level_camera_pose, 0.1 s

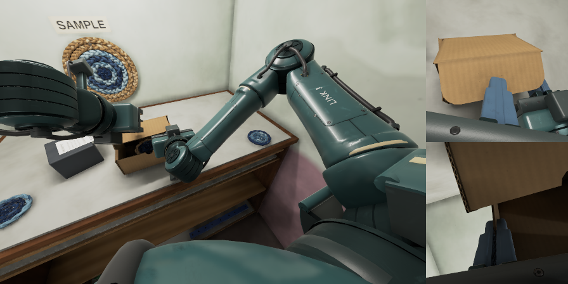R -142 286 381, -39 24 89, -92 -6 -39, 2. L -201 218 299, -4 71 71, 100 -2 7, 0. Base. Camera 394, 0 66 75, 100 0 0
R465572345461524589408494461002 L450554325496571571600498507000 B500500500

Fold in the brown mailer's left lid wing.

R464572345461525589408494461004 L450555325497571571600498507000
